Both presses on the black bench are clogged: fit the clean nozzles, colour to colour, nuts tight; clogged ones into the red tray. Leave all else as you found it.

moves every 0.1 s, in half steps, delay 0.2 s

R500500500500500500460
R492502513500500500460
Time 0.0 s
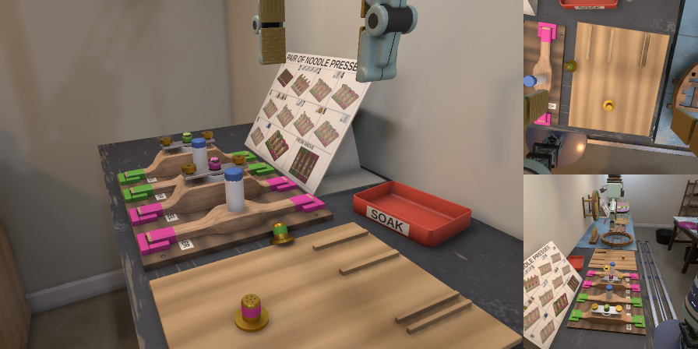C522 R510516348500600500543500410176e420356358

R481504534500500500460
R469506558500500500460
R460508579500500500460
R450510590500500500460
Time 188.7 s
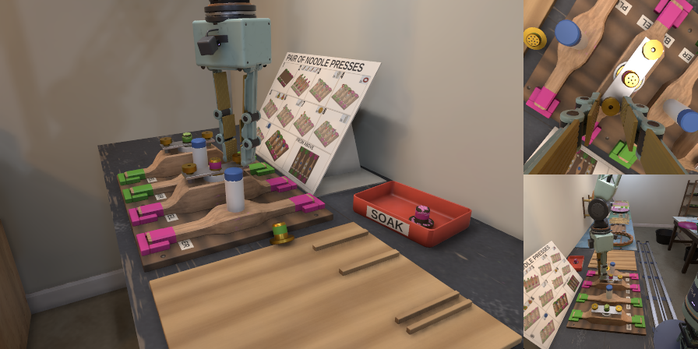C522 R484562425500600500421500562035e436372406

R500500500500480500500
R500500500500456500500
R500500500500436500500
R500500500500426500500
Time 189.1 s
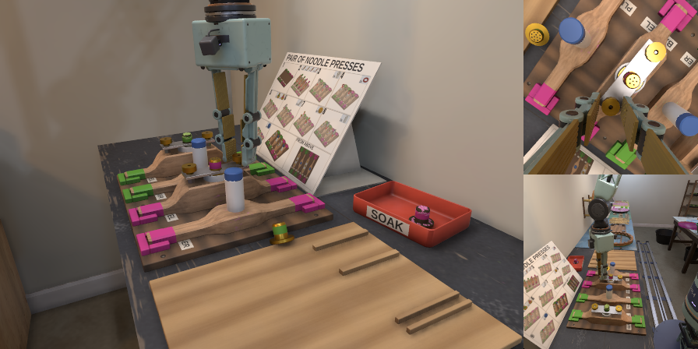C522 R484562425500600500412500548035e436372406

R500500500500424500500
R500500500500424500500
R500500500500422500500
R500500500500422500500
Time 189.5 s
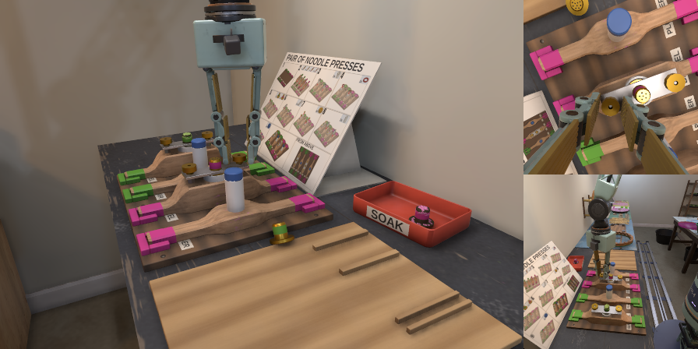C522 R484562425500600500400500492035e436372406

R500500500500422500500
R500500500500422500500
R500500500500422500500
R500500500500422500500
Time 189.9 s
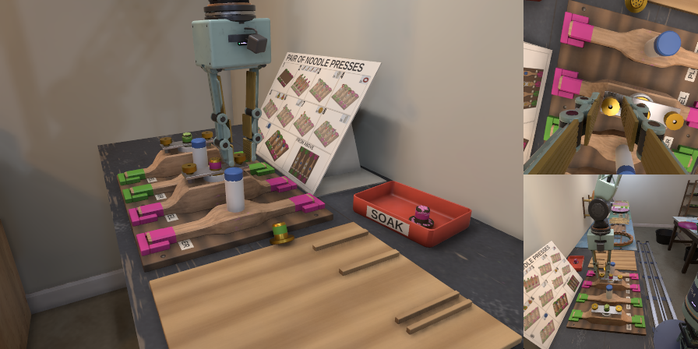C522 R484562425500600500423500436035e436371406

R500500500500422500500
R500500500500424500500
R500500500500424500500
R500500500500422500500
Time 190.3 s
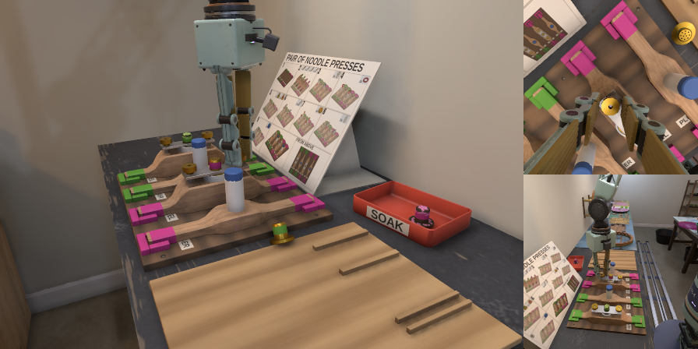C522 R484562425500600500473500404035e436371406

R500500500500422500500
R500500500500424500500
R500500500500424500500
R500500500500422500500
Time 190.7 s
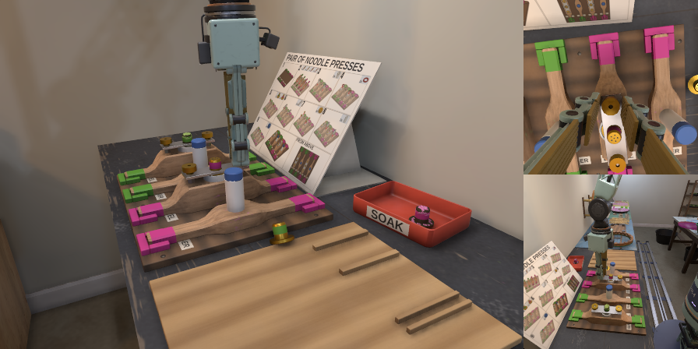C522 R484562425500600500532500405035e436371405

R500500500500420500500
R500500500500420500500
R500500500500422500500
R500500500500424500500
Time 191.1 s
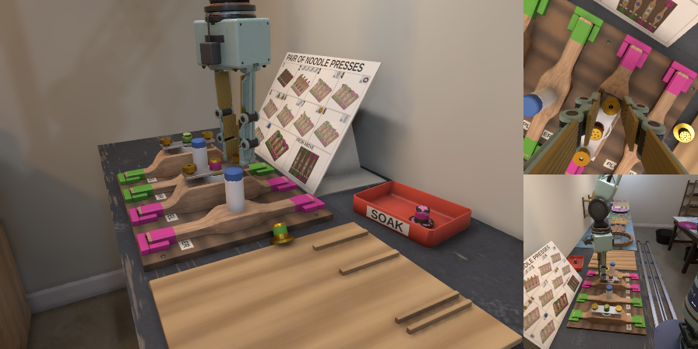C522 R484562425500600500581500441035e436371405

R500500500500424500500
R500500500500422500500
R500500500500422498500
R500500500500424498500
